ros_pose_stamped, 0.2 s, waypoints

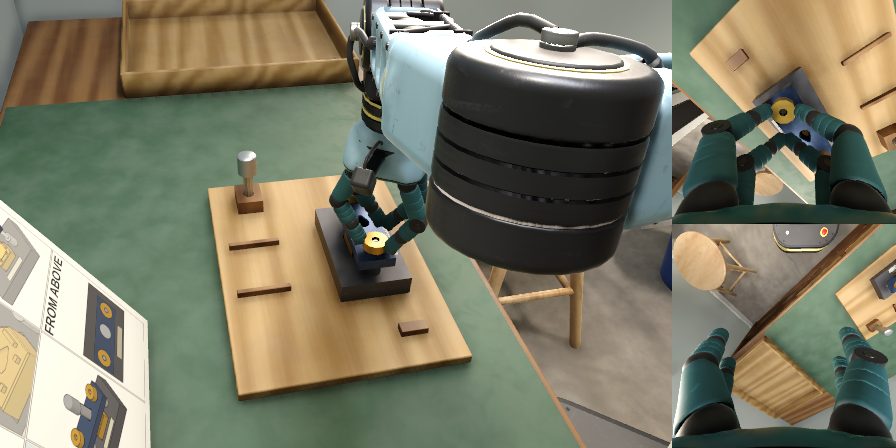R 499 -147 1115, 0 0 -100, 0 100 0, 112, tips 19 -66 131, 19 66 131, -19 66 131, -19 -66 131. L 381 223 885, 0 0 -100, 99 11 0, 19, tips 19 17 130, 19 -19 130, -19 -3 130, -19 6 130. Camera 179 743 1334, 34 -70 -63, -88 -47 4
right_pose: {position: {x: 0.4995, y: -0.1467, z: 1.1149}, orientation: {x: 0.000, y: -1.000, z: 0.000, w: 0.001}}
right_gripper: {position: 0.1117}
right_thumb: {thumb_x: 0.0186, thumb_y: -0.0659, thumb_z: 0.1312}
right_index: {index_x: 0.0186, index_y: 0.0657, index_z: 0.1312}
right_middle: {middle_x: -0.0186, middle_y: 0.0657, middle_z: 0.1312}
right_ring: {ring_x: -0.0186, ring_y: -0.0657, ring_z: 0.1312}
left_pose: {position: {x: 0.3807, y: 0.2235, z: 0.8851}, orientation: {x: -0.665, y: -0.747, z: 0.003, w: 0.000}}
left_gripper: {position: 0.0194}
left_thumb: {thumb_x: 0.0190, thumb_y: 0.0169, thumb_z: 0.1302}
left_index: {index_x: 0.0186, index_y: -0.0187, index_z: 0.1304}
left_middle: {middle_x: -0.0186, middle_y: -0.0033, middle_z: 0.1304}
left_ring: {ring_x: -0.0186, ring_y: 0.0063, ring_z: 0.1300}

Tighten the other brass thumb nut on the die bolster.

right_pose: {position: {x: 0.4993, y: -0.1469, z: 1.1150}, orientation: {x: -0.001, y: -1.000, z: 0.000, w: 0.001}}
left_pose: {position: {x: 0.3791, y: 0.2234, z: 0.8856}, orientation: {x: -0.696, y: -0.718, z: 0.003, w: 0.000}}
left_gripper: {position: 0.0048}
left_thumb: {thumb_x: 0.0187, thumb_y: -0.0057, thumb_z: 0.1194}
left_index: {index_x: 0.0186, index_y: 0.0162, index_z: 0.1104}
left_middle: {middle_x: -0.0186, middle_y: 0.0283, middle_z: 0.1066}
left_ring: {ring_x: -0.0186, ring_y: -0.0247, ring_z: 0.1080}
